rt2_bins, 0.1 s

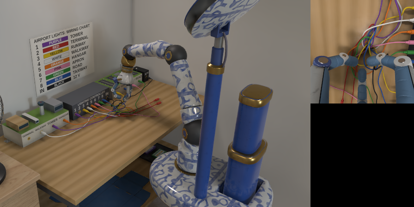R 558 -129 92, 0 23 -97, 88 -46 -11, 20, tips 0 -18 132, 16 9 133, -16 9 133. Base. Camera -516 1185 960, 49 -74 -46, -82 -57 4

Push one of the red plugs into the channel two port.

0 124 119 127 126 128 162 219 128 128 128 128 128 128 128 128 128 128 128 128
